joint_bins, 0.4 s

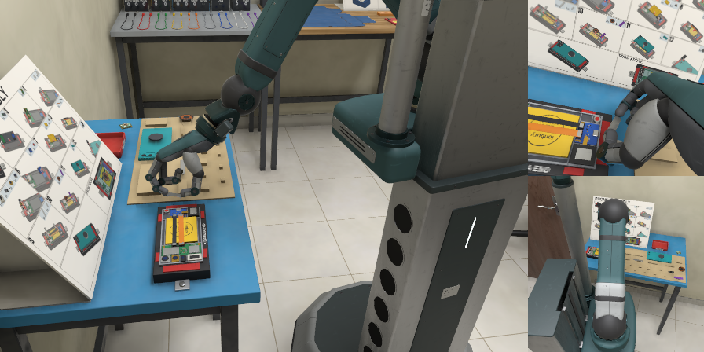R joints -90 36 114 -13 37, 28 584 42, -36 19 -91, 47 88 0, 13, tips 17 26 107, 17 66 108, 7 44 69. Torso joints 600. Base. Camera -707 675 542, 80 -30 -53, -34 -94 3

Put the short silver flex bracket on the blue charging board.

128 128 128 128 128 25 128 128 128 128 128 128 128 128 128 128 208 137 174
